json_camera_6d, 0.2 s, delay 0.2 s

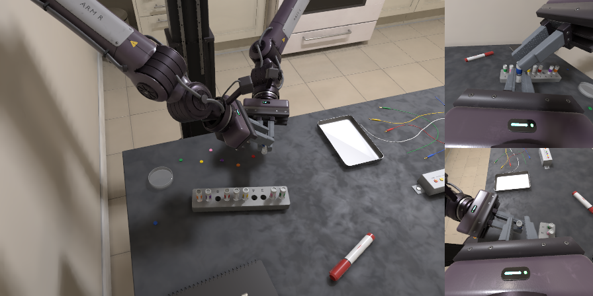R 95 -28 704, 74 26 62, 27 72 -64, 24. L 99 -6 735, -8 87 -49, -100 -5 7, 11. Camera 642, -1 -66 -75
{"right": {"position": [0.095, -0.028, 0.704], "rotation": [0.613, -0.639, -0.465, 0.271, 0.723, -0.636], "gripper": 0.024}, "left": {"position": [0.099, -0.006, 0.735], "rotation": [-0.031, -0.495, -0.868, -0.996, -0.052, 0.066], "gripper": 0.011}}

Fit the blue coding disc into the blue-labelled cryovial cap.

{"right": {"position": [0.046, -0.014, 0.676], "rotation": [0.731, -0.585, -0.352, 0.270, 0.721, -0.638], "gripper": 0.024}, "left": {"position": [0.099, -0.007, 0.735], "rotation": [-0.032, -0.496, -0.868, -0.996, -0.052, 0.067], "gripper": 0.006}}
